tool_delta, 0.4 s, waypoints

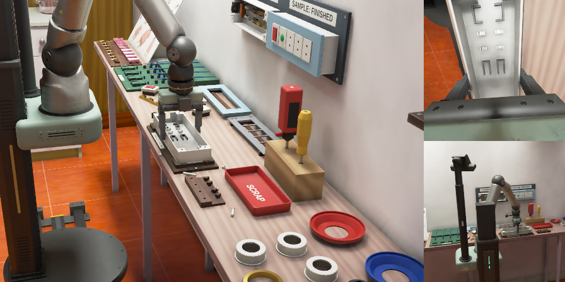R -67 577 1362, 0 100 0, 95 0 32, 85. Base. Camera 619, 1 40 92, 100 -3 0

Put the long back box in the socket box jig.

R500500507500500500488
